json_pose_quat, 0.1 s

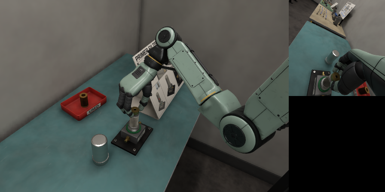R 448 -172 150, 0 0 -100, 67 74 0, 26, tips 19 33 149, 30 78 150, 8 77 150, -14 49 79. Camera 326 337 636, 14 -77 -63, -96 -25 9
{"arm": {"position": [0.448, -0.172, 0.150], "rotation": [0.000, -0.359, -0.933, 0.000], "gripper": 0.026, "thumb": [0.019, 0.033, 0.149], "index": [0.030, 0.078, 0.150], "middle": [0.008, 0.077, 0.150], "ring": [-0.014, 0.049, 0.079]}}

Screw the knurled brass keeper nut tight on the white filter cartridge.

{"arm": {"position": [0.449, -0.172, 0.150], "rotation": [0.000, -0.371, -0.929, 0.000], "gripper": 0.025, "thumb": [0.020, 0.032, 0.148], "index": [0.030, 0.073, 0.150]}}
